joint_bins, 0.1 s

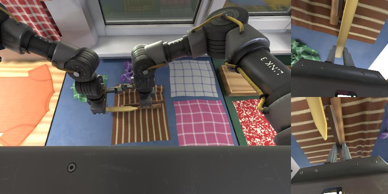R joints 82 -3 -113 94 -68 -10 89, 419 5 841, 1 0 -100, 99 13 1, 17. L joints 89 23 -125 122 -60 -19 97, 381 188 858, 0 0 -100, -100 -4 0, 23. Torso joints 798. Base. Head 0 62. Camera 115 1 1475, 47 0 -88, 0 -100 0

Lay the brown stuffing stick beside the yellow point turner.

131 133 126 138 129 125 134 32 126 125 128 129 128 125 132 40 129 128 128 128 128 128
